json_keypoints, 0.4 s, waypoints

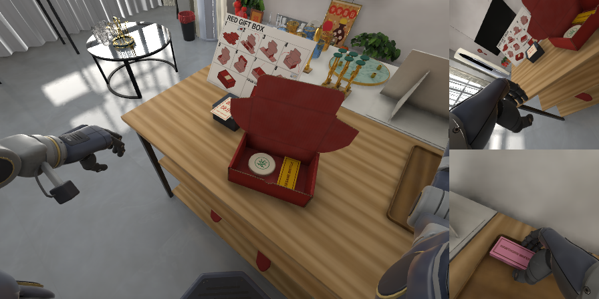R 388 -785 23, 15 -24 -96, -73 -68 5, 55, tips 15 11 124, 21 83 126, 4 80 125, -13 82 121, -26 83 111. L 412 265 183, 24 9 -97, -81 57 -15, 32, tips 15 -23 124, 21 -70 125, 4 -71 125, -13 -71 122, -28 -73 110. Base. Head -3 52. Camera 108 -4 595, 61 -3 -79, -5 -100 0
{"right": {"points": [370.0, -756.9, 138.0, 415.4, -759.9, 20.8, 360.4, -811.0, 24.9], "thumb": [15.4, 11.5, 124.5], "index": [21.4, 82.8, 125.7], "middle": [4.0, 80.4, 125.1], "ring": [-12.5, 81.7, 121.3], "little": [-26.2, 82.5, 110.9]}, "left": {"points": [382.7, 253.6, 298.5, 390.9, 279.4, 178.7, 432.8, 249.7, 186.5], "thumb": [14.7, -23.4, 123.9], "index": [20.9, -70.2, 125.4], "middle": [4.0, -70.6, 125.3], "ring": [-12.6, -70.6, 121.6], "little": [-27.6, -72.6, 109.5]}, "base": [0.0, 0.0, 0.000], "head": [-0.048, 0.907]}

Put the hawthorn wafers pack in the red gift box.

{"right": {"points": [369.5, -757.8, 137.0, 410.5, -765.1, 20.2, 364.8, -807.5, 23.5], "thumb": [15.5, 17.7, 124.5], "index": [21.4, 75.4, 125.7], "middle": [4.1, 72.8, 125.1], "ring": [-12.5, 73.5, 121.3], "little": [-27.2, 90.5, 108.9]}, "left": {"points": [382.8, 253.2, 298.6, 391.1, 278.9, 178.9, 432.8, 249.3, 186.6], "thumb": [14.6, -23.6, 123.9], "index": [21.0, -69.8, 125.4], "middle": [3.8, -70.3, 125.3], "ring": [-12.6, -71.1, 121.6], "little": [-27.7, -72.5, 109.5]}, "base": [0.1, -0.1, 0.000]}
